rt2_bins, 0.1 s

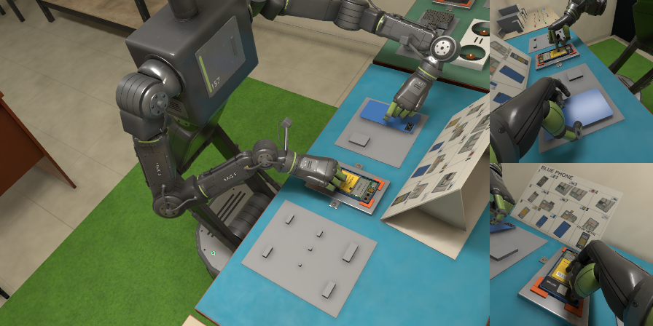R 414 3 29, 34 38 -86, 91 8 40, 0, tips 21 44 80, 17 50 125, 6 44 74, -10 40 66, -22 39 60. L 438 286 36, -41 1 -91, -1 100 2, 40, tips 15 -9 116, 15 -84 117, 6 -43 74, -10 -40 66, -21 -39 60. Base. Camera 750 -620 1010, -47 43 -77, 81 56 -18

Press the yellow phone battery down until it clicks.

0 128 128 131 128 128 128 255 128 128 128 128 127 128 128 128 128 128 128 128 128 128 128 128 128 128 128 128 128 150 128 128 128 128 128 128 128 128 128 128 128 128 128 128 128 128 128 128
